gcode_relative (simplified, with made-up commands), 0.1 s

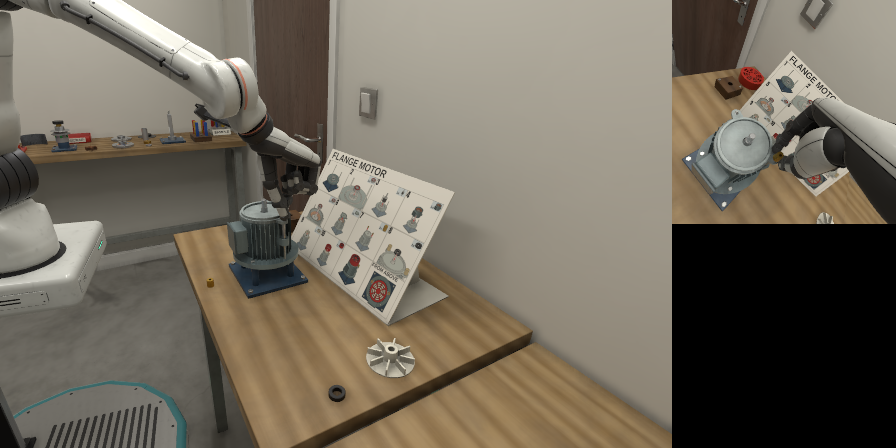R 611 -117 197, 0 1 -100, 87 50 1, 0, tips 9 56 177, 34 75 178, 9 63 98, -14 58 87, -31 58 78. Base. Camera 458 -889 512, 30 86 -41, 95 -32 3

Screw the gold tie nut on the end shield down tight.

M100 (index) -0.5 1.0 0.2
M100 (ring) 0.1 0.1 1.0
